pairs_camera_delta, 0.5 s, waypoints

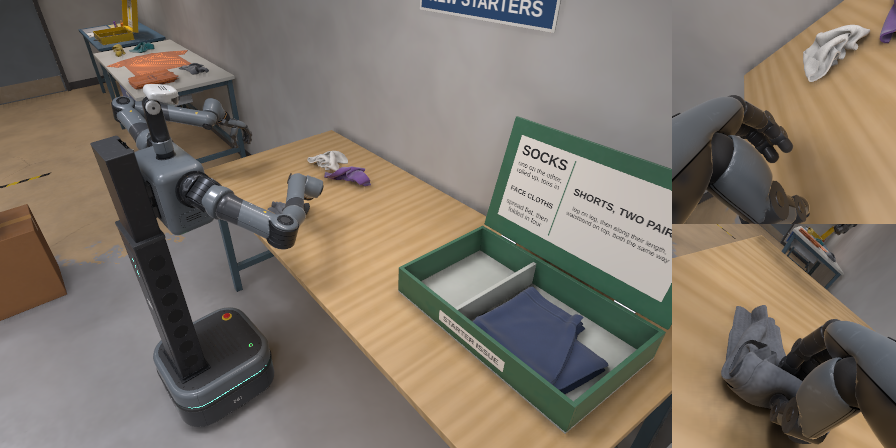R -160 -59 1979, -3 73 68, -48 -61 63, 13, tips 18 39 119, 25 67 123, 6 70 123, -15 70 121. L -440 -380 2196, 6 83 56, -74 42 -53, 47, tips 16 -15 124, 26 -78 125, 6 -78 124, -15 -78 121. Base. Camera 1076, -6 -83 -56

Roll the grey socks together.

R: position x=+1 y=+3 z=+1 rotation rx=-0.3 ry=+0.1 rz=-0.1 grip=+21 thumb thumb_x=-2 thumb_y=-19 thumb_z=+4 index index_x=+1 index_y=+6 index_z=+1 middle middle_x=+0 middle_y=+4 middle_z=+2 ring ring_x=-1 ring_y=+3 ring_z=+0 | L: position x=+1 y=+0 z=+0 grip=+1 thumb thumb_x=+0 thumb_y=+0 thumb_z=+0 index index_x=+0 index_y=+0 index_z=+0 middle middle_x=+0 middle_y=+0 middle_z=+0 ring ring_x=+0 ring_y=+0 ring_z=+0 | base forward=+0 left=+0 turn_left=+0.0
